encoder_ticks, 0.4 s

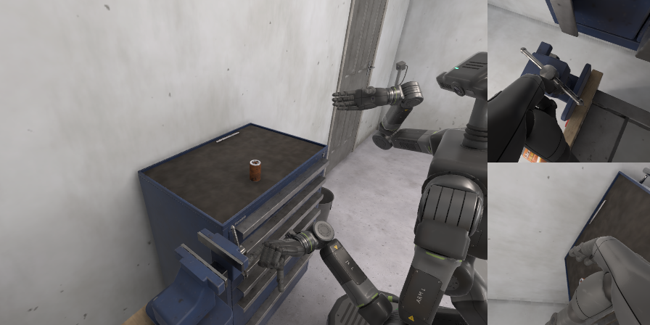R joints 71 32 -20 142 -128 84 -29, 395 -55 1245, 28 95 15, 92 -22 -34, 96, tips 15 -12 123, 21 106 124, 4 106 125, -13 107 122, -28 104 102. L joints -2 22 -2 125 -66 -88 34, 353 490 874, -6 87 -49, -57 -43 -70, 90, tips 13 30 114, 14 -109 122, 6 -40 64, -9 -38 58, -21 -38 54. Torso joints 225. Camera 90 855 1478, 57 -66 -49, -76 -65 -1
2861,2409,1819,3664,588,3006,1714,96,15,-12,123,21,106,124,4,106,125,-13,107,122,-28,104,102,2028,2303,2028,3473,1291,1049,2438,90,13,30,114,14,-109,122,6,-40,64,-9,-38,58,-21,-38,54,225

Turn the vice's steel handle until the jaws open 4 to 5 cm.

2861,2409,1820,3663,588,3006,1713,96,15,-12,123,21,106,124,4,106,125,-13,107,122,-28,104,102,2098,2344,2014,3434,1345,1109,2400,88,13,31,114,21,-106,124,6,-40,64,-10,-38,58,-21,-38,54,225
